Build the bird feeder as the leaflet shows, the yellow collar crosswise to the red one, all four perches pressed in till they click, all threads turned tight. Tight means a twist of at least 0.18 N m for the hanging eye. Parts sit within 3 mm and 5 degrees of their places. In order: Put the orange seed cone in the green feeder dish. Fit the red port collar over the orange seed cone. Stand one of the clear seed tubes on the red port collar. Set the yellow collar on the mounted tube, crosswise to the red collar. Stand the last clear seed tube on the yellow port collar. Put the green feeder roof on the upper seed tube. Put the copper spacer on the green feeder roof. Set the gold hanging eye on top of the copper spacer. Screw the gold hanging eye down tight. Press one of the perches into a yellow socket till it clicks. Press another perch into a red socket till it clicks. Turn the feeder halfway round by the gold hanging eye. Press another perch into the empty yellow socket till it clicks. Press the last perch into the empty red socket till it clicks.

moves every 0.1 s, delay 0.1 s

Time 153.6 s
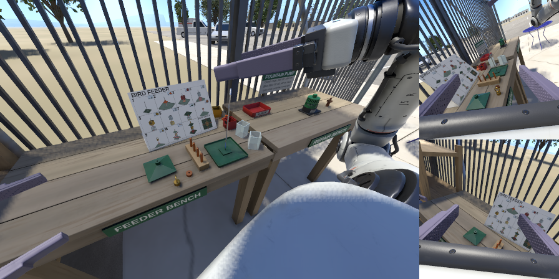C538 R511514332416529546547497588128e597561320 L428563282567507574570525433128e420604185 E458538

hold
R500497500 L500497500
R500490500e500490500 L500490500e500491500
R500482500e500482500 L500482500e500482500
R500478500e500478500 L500478500e500478500
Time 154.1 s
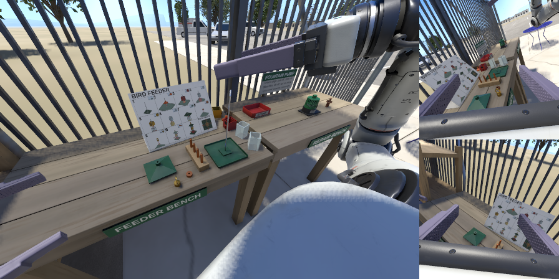C538 R511514332416529546547497588128e598561320 L428562282567507574570525433128e419605185 E458538

R500478500e500478500 L500479500e499479500
R500482500e499482500 L500482500e501480499
R500489500e498490499 L500489500e502486499
hold
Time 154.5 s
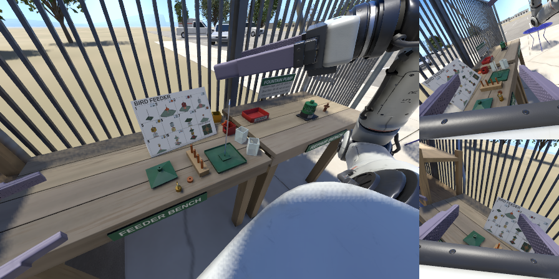C538 R511514332416529546547497588128e598560320 L428562282567507574570525433128e419603185 E458538

L500500500
hold
hold
hold
R500500500 L502496501499499500500
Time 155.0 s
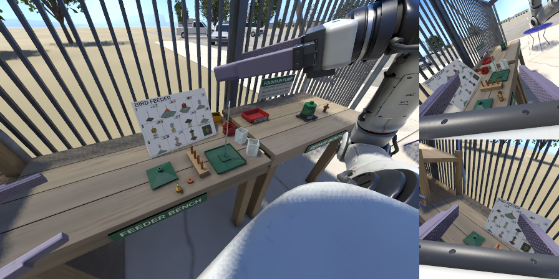C538 R511514332416529546547497588128e597561320 L428563282567507574570525433128e420604185 E458538

L505491502497498501500
L510484503495497502500
L514478504493496502500
L519472506491494502500
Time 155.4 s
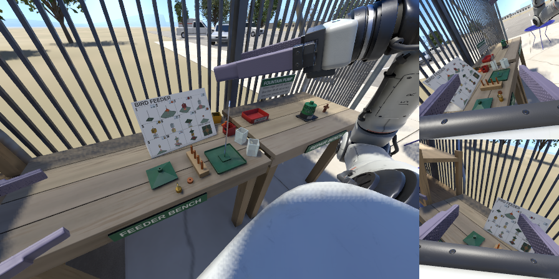C538 R511514332416529546547497588128e597561320 L429560282566510575572523434128e417602186 E458538

L523467507489492503500
L527464508488491503500e470469529
L528464508488491502500e471461539
L530466509487490502500e473452545
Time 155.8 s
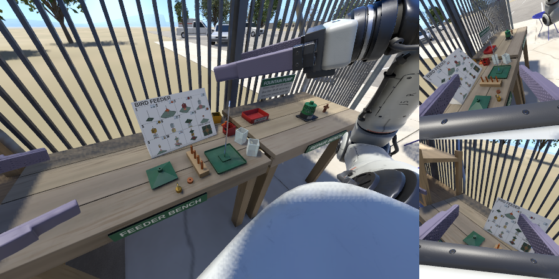C538 R511514332416529546547497588128e597561320 L440545286556526579578516440128e406592194 E458538

L532468509487490502500
L535470508488489502500
L536473508488489502500
L537475506488489501500
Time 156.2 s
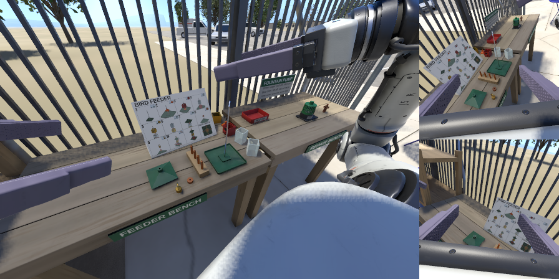C538 R511514332416529546547497588128e597561320 L454531290542544580586508450128e396567215 E458538

L537478505489489500500e510428536
Re500501500 L533483503491490500500e510435523
L527488501493492500500e510445512
L519492501495495500500e510463508
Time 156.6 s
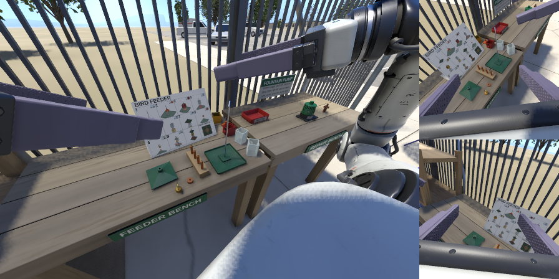C538 R511514332416529546547497588128e597561320 L469522292528558577593502465128e399537231 E458538

L512496500497497500500
L506498500
hold
hold
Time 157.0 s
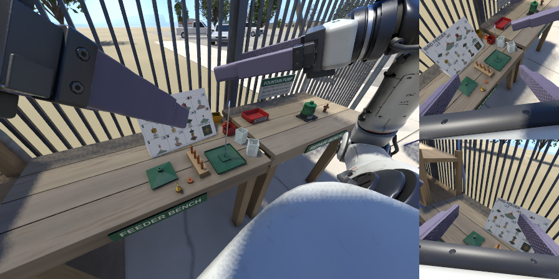C538 R511514332416529546547497588128e597561320 L476520293523562575595501470128e403526234 E458538

hold
hold
B500500496
B500500490
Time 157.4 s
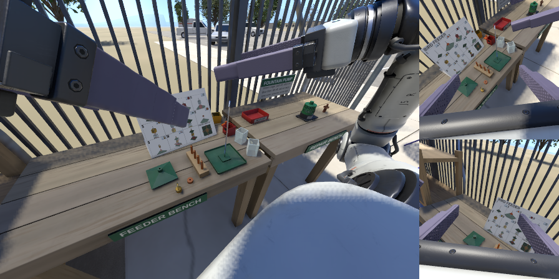C538 R511514332416529546547497588128e597561320 L475520293523562575595501470128e403527234 E458538

B500500482
B500500475
R501500500 L501500500 B500500468
B500500462
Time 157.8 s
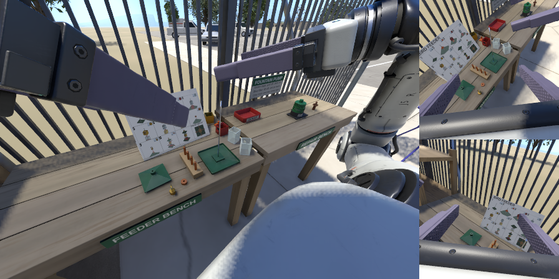C538 R511514332416529546547497588128e597561320 L475520293523561575595501470128e403527234 E458538

B500500455
B500500449
R501500500 B500500444
B500500439
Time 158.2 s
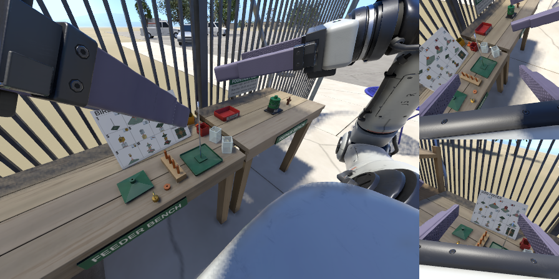C538 R511514332416529546547497588128e595561321 L476520293523562575595501470128e402527231 E458538

L501500500 B500500434
B500500429
B500500426
B500500423
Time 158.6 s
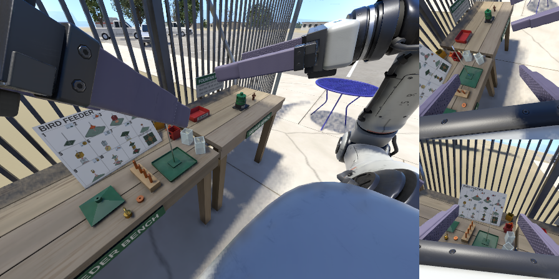C538 R511514332416529546547497588128e597561320 L476520293524562575595501470128e403527234 E458538

L500500500 B500500420
B500500418
B500500417
B500500417
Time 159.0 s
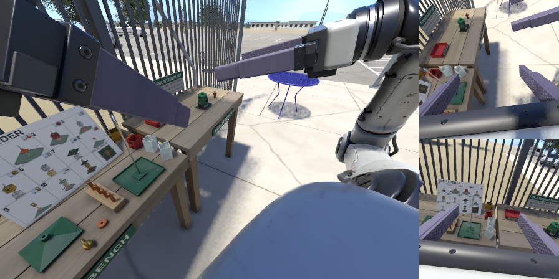C538 R511514332416529546547497588128e594561322 L476520293523562575595501470128e402527230 E458538

B500500417
B500500418
B500500419
B500500421
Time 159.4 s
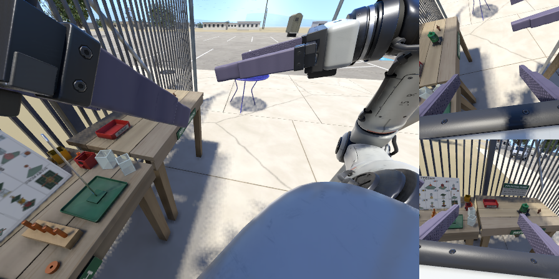C538 R511514332416529546547497588128e594561322 L476520293523562575595501470128e402527231 E458538

B500500424
B500500427
B500500431
B500500435
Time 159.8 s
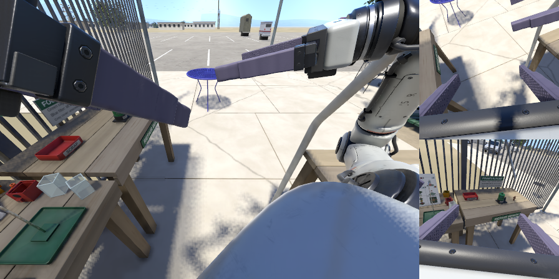C538 R511514332416529546547497588128e594561322 L476520293523562575595501470128e402527231 E458538

B500500440
B500500446
B500500452
L499500500 B500500457
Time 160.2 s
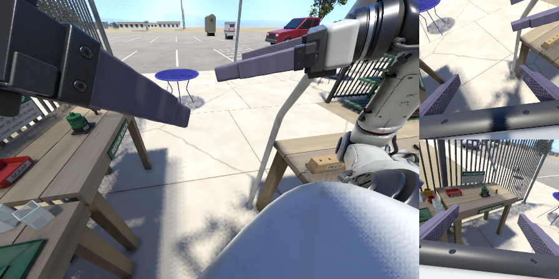C538 R511514332416529546547497588128e595561321 L476520293523562575595501470128e402527232 E458538

B500500463
R499500500 B500500471
B500500478
B500500485
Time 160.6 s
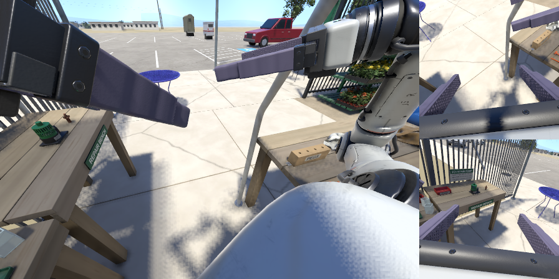C538 R511514332416529546547497588128e596561320 L476520293523562575595501470128e402527233 E458538

R499500500 L499500499 B500500492
B502500498
B508500500
B516500500
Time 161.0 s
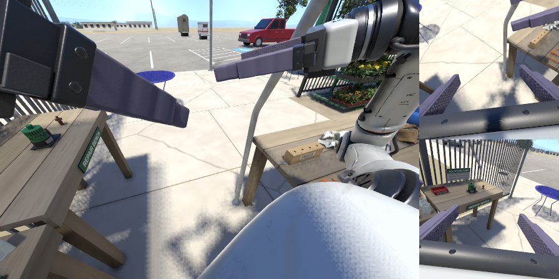C537 R511514332416529546547497588128e597561320 L476520293523561575595501470128e403527234 E458538

B524500500
B532500500
B540500500
B547500500
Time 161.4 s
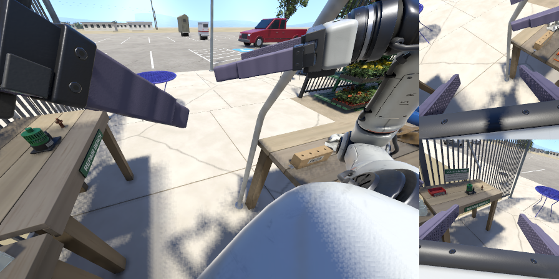C537 R511514332416529546547497588128e597561320 L475520293523561575595501470128e402527234 E458538

B553500500
B558500500
B562500500
B565500500
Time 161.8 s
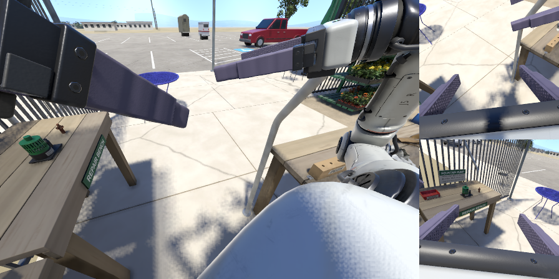C537 R511514332416529546547497588128e600561317 L475520293523561575595501470128e405527231 E458538

B568500500
B569500500
B570500501
B569500501
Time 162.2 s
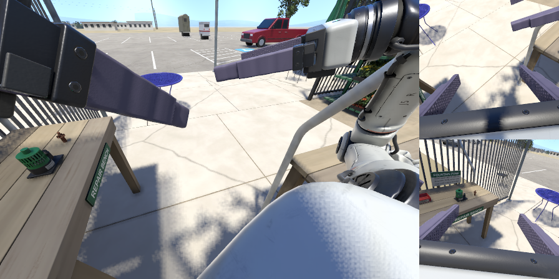C538 R511514332416529546547497588128e600561317 L476520293523562575595501470128e405527231 E458538

B567500500
B564500500
B561500500
B556500500
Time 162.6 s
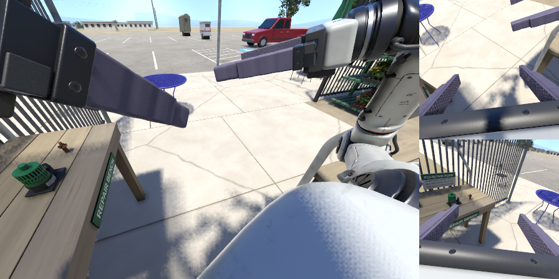C538 R511514332416529546547497588128e600561317 L476520293523562575595501470128e405527231 E458538

B551500500
B545500500
B538500500
B530500500
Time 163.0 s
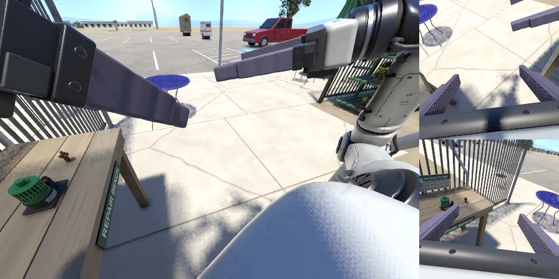C538 R511514332416529546547497588128e597561319 L476520293524562575595500470128e403527234 E458538

B522500500
B514500500
hold
B501500503
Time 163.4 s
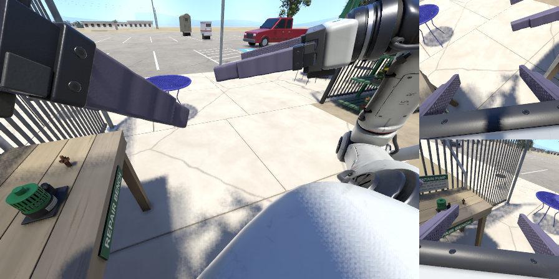C538 R511514332416529546547497588128e598561319 L476520293524562575595500470128e403527233 E458538

B500500508
B500500515
B500500521
R499500500 B500500528
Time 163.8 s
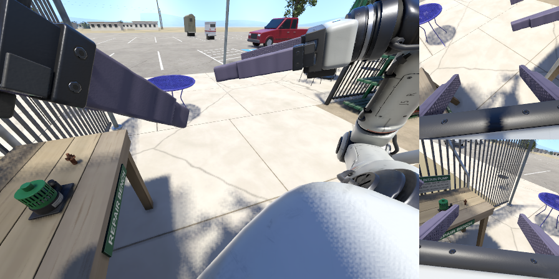C538 R511514332416529546547497588128e598561319 L476520293523562575595501470128e403527235 E458538

B500500534
B501500539
L499500500 B501500544
B500500550
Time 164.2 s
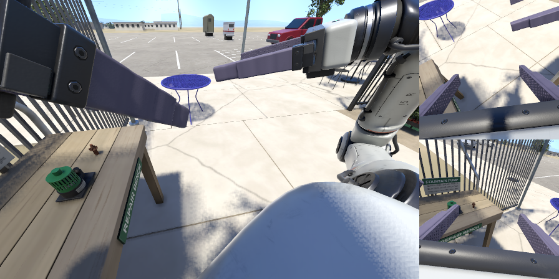C538 R510514332416529546547497588128e599561318 L476520293523561575595501470128e403527236 E458538

B500500555
R500500499 B500500560
R499500500 B500500564
B500500568
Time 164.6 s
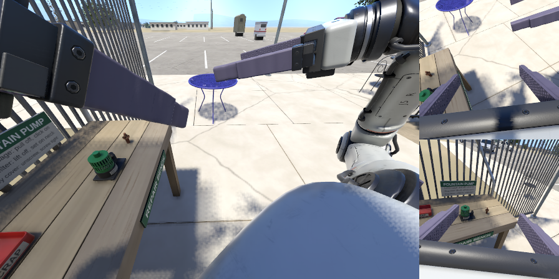C538 R510514332416529546547497588128e600561318 L475520293523561575595501470128e403527236 E458538

B500500572
B500500575
B500500578
B500500580
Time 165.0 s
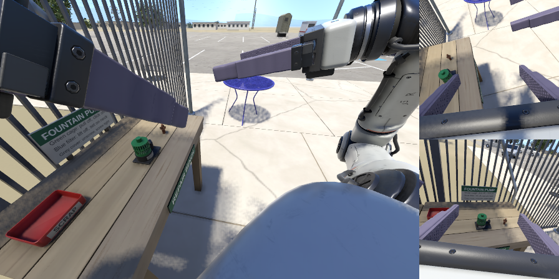C538 R510514332416529546547497588128e601561317 L475520293523561575595501470128e403527237 E458538

B500500581
B500500583
B500500584
L499500500 B500500584
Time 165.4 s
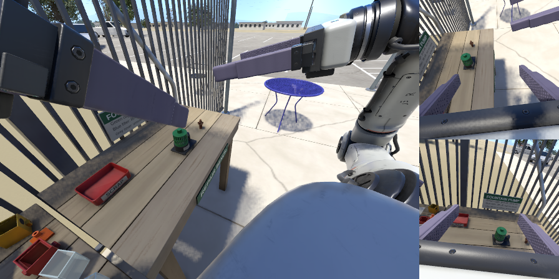C538 R510514332416529546547497588128e601561317 L475520293523561575595501470128e403527237 E458538

B500500584
B500500584
B500500582
B500500581
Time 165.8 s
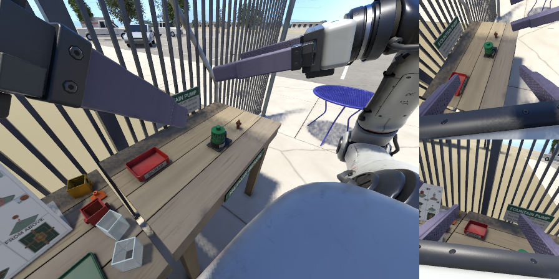C538 R510514332416529546547497588128e601561317 L475520293524561575595501470128e403527237 E458538

B500500579
B500500576
B500500573
B500500570
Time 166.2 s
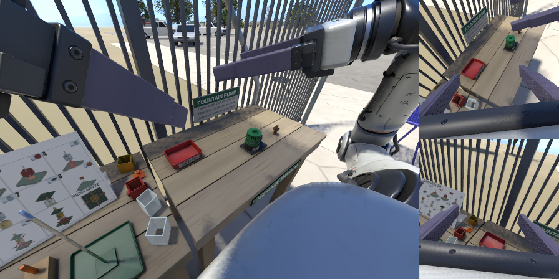C538 R510514332416529546547497588128e600561317 L475520293524561575595501470128e403527237 E458538

B500500566
L501500500 B500500562
B500500557
B500500552
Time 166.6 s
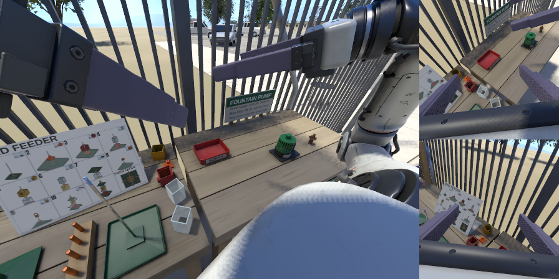C538 R510514332416529546547497588128e597561320 L475520293524561575595500470128e402527234 E458538

B500500547
B500500542
B500500536
R501500500 B500500530
